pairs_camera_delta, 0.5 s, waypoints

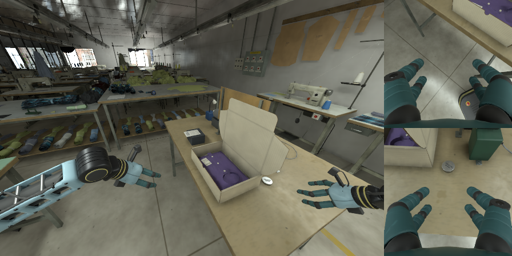R 469 257 512, -31 35 88, 89 -22 40, 64, tips 19 -40 131, 19 40 131, -19 40 131, -19 -40 131. L -183 188 511, 29 44 85, 88 23 -41, 84, tips 19 50 131, 19 -50 131, -19 -50 131, -19 50 131. Base. Camera 581, 0 -88 -47

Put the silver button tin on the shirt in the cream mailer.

R: position x=-58 y=-13 z=+144 rotation rx=+5.6 ry=-13.3 rz=-2.8 grip=+1 thumb thumb_x=+0 thumb_y=-1 thumb_z=+0 index index_x=+0 index_y=+0 index_z=+0 middle middle_x=+0 middle_y=+0 middle_z=+0 ring ring_x=+0 ring_y=-1 ring_z=+0 | L: position x=+0 y=+0 z=+0 grip=+1 thumb thumb_x=+0 thumb_y=+0 thumb_z=+0 index index_x=+0 index_y=+0 index_z=+0 middle middle_x=+0 middle_y=+0 middle_z=+0 ring ring_x=+0 ring_y=+0 ring_z=-1 | base forward=+0 left=+0 turn_left=+0.0
